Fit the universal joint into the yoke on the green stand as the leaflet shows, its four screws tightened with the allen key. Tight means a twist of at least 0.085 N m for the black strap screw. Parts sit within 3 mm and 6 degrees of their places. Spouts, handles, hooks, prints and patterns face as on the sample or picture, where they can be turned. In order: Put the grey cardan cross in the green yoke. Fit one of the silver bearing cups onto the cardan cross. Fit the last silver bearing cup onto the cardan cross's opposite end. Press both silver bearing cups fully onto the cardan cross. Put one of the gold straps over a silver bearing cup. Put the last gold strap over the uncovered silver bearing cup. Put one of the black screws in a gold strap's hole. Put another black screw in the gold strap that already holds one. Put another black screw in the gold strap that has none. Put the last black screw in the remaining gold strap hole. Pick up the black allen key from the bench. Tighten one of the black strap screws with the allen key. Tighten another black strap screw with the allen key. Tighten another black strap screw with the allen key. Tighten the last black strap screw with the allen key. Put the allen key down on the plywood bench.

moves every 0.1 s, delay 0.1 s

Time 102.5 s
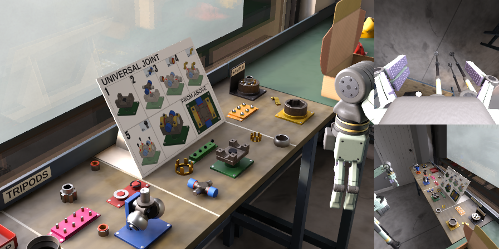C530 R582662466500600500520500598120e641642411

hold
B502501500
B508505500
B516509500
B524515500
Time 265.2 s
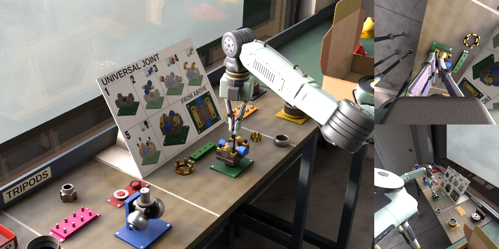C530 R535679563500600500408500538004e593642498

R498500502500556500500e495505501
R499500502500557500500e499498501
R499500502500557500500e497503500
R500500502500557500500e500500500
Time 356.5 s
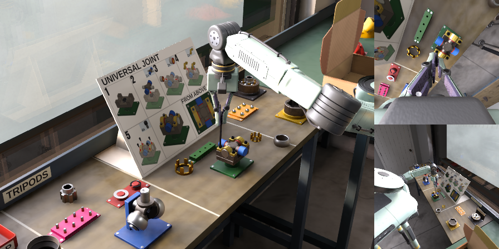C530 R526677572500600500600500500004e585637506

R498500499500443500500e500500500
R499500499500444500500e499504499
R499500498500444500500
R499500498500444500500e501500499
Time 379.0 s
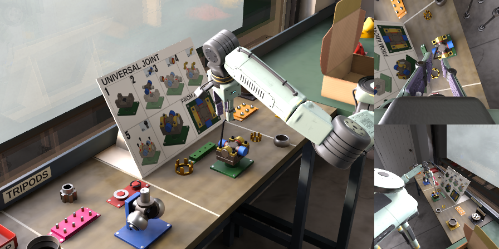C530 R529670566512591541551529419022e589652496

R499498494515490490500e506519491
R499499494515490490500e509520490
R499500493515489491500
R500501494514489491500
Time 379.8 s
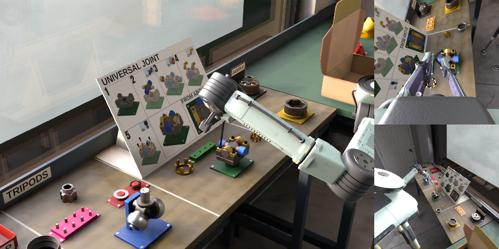C530 R529669561515562577580538454022e596669488

R500506496514490491500
R500509497514490491500e512541496
R500511498514490491500e513545498
R501513500515489491500e518543498
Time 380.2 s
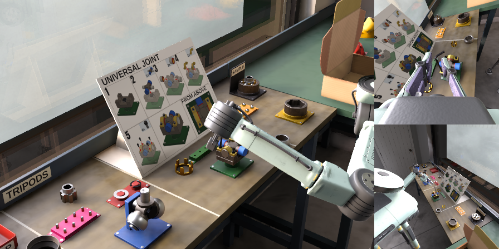C530 R529672560509544589590535474022e602681485

R501514500514489491500e518543501
R501516501514490491500e516549506
R500516501514490491500
R501516500514490491500
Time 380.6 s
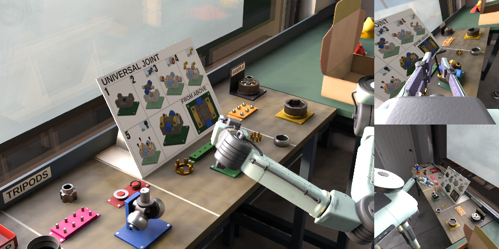C530 R529678560499524597596526494022e609700486

R501516500514490491500
R501515500513490492500
R500514501511491492500
R500510500508494494500
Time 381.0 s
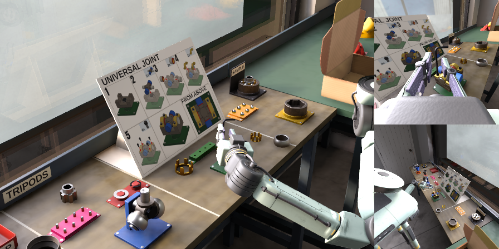C530 R529685560487506599598514512022e619716490

R500506500505497496500e510510504
R500503500502498499500e506503500
R501501500501499500500
hold
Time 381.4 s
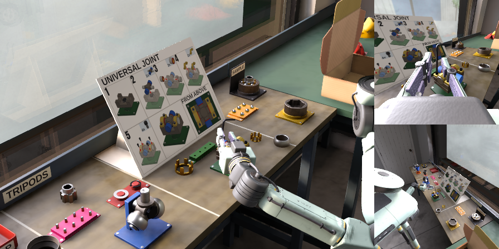C530 R530687560482500598598508518022e623722492

hold
hold
R499500505
R498501511
R497501517
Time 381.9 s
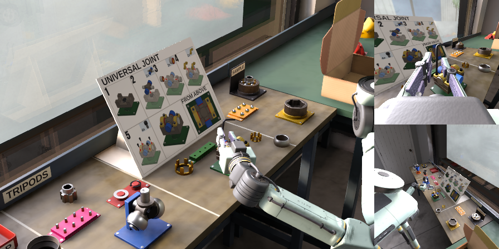C530 R529687561482500598598508518022e624722492

R497501518
R498501516e495498500
R498501512e497497499
Re498498500
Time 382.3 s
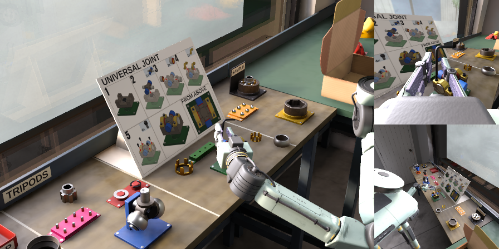C530 R528688568482500598598508518022e621723493

R500500502
hold
hold
R500500500500501500485
hold
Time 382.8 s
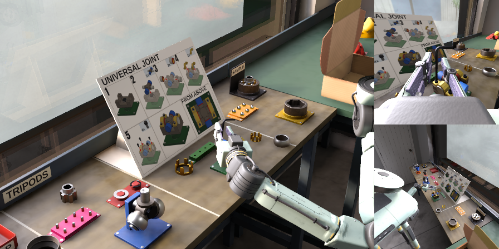C530 R528688569482500598598508518022e621722493

hold
hold
hold
hold
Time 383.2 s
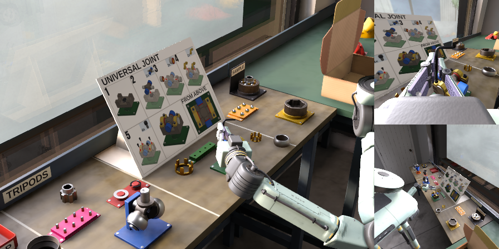C530 R528688569483500599598508517006e621722493

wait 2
R500493500
R500486500499500500500
R499480497495501500500
R498479493490502501500
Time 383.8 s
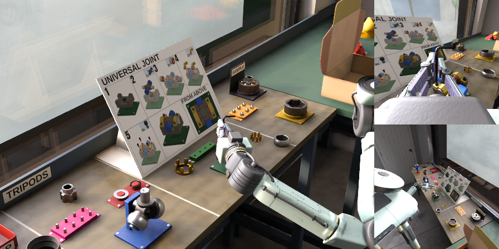C530 R528684569483501599598508517006e620721492

R496485489486503501500e487459484
R495495488483504502500e486457486
R494501487482505502500e487459489
R494503487481505502500
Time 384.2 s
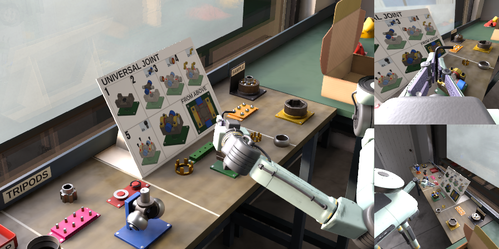C530 R526679564488521597599513509005e615706486

R494504486481505501500
R493505486481505501500
R493506485481505502500e486464499
R493506486481505502500e488464500
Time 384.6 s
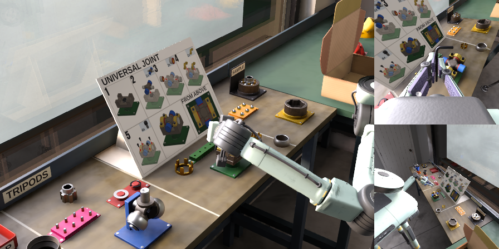C530 R524681559494546589599516498005e608691484

R494506486481504502500e490466501
R494507486481504502500e489468503
R494507485481505502500
R493508485480505502500
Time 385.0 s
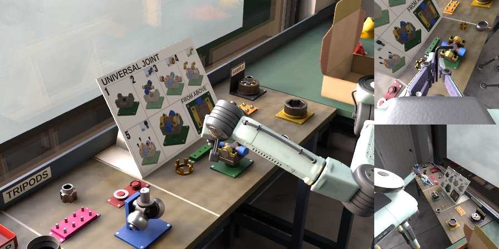C530 R521684553498568574598517487005e604677485

R493508486480505502500
R494509486481505502500e490473507
R494510486481505502500
R494511486481504502500
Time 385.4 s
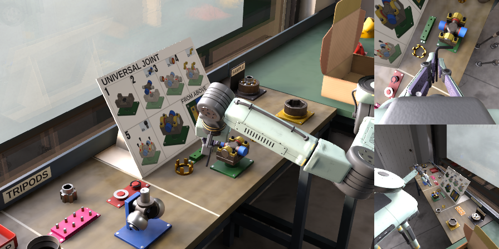C530 R519687547501585553596514476005e599667487

R494513486481504502500
R494515487481505502500e492481508
R494518487481505501500e492483508
R495523488481505501500e493487507
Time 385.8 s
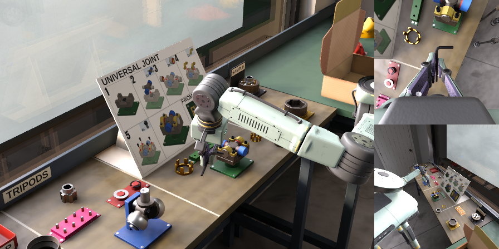C530 R516693541501596528594509466005e596659490

R496533491483504502500e494496504
R497542494486503502500e496504501
R499542497490503501500e496508500
R500535499492502501500
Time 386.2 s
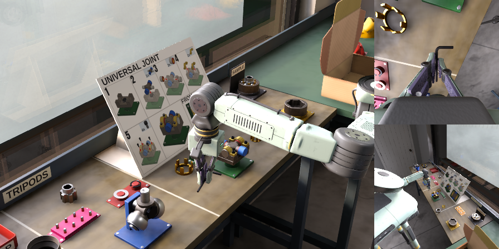C530 R515707538501600506592502460005e594657492

R500524500495501501500
R500515500
R500507500
hold
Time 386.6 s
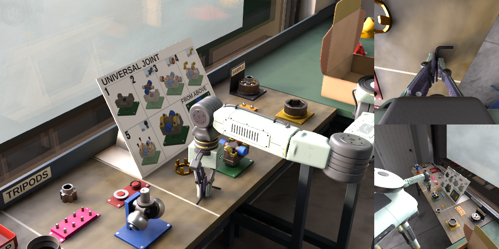C530 R515716537500600500591500459005e592660492

hold
R500500500500500500518
hold
hold
hold
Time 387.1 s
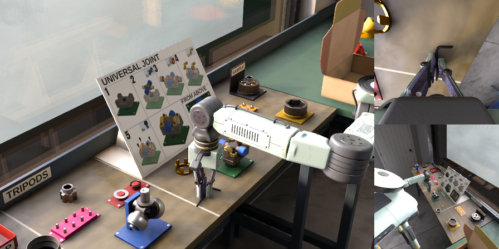C530 R515716537500600500591500459010e592660492

hold
hold
R501499500
R501493500
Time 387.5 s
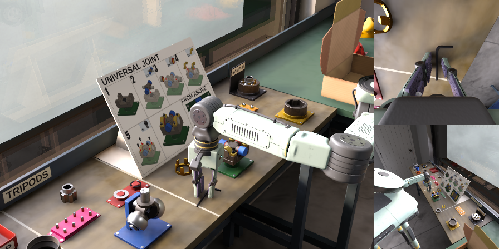C530 R515716538500600500591500459024e592660492

R500482500
R500468500e501483504
R500459500500500500526e500478506
R500453500e500476507
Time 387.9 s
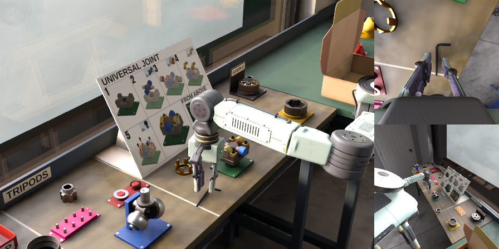C530 R515709537500600500591500459024e593657492

R500456500e499480507
R500464500e499483507
R500472500e499486506
R499482500
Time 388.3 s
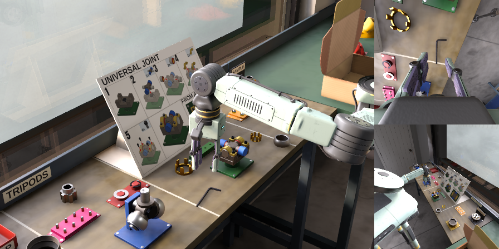C530 R515692537500600500591500459044e593648495

R500490500
hold
hold
hold
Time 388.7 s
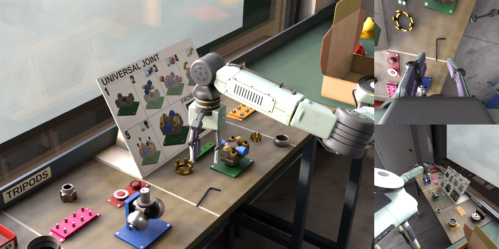C530 R515686537500600500591500459050e593646496

hold
hold
hold
hold
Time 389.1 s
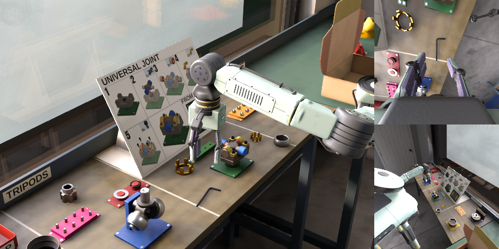C530 R515687537500600500591500459050e593646496

hold
hold
hold
hold
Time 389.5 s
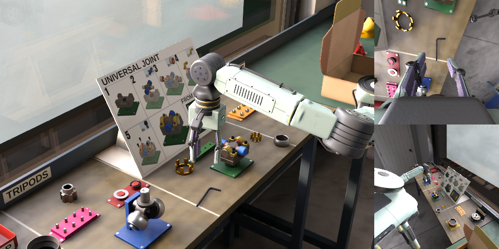C530 R515687537500600500591500459050e593646496

done
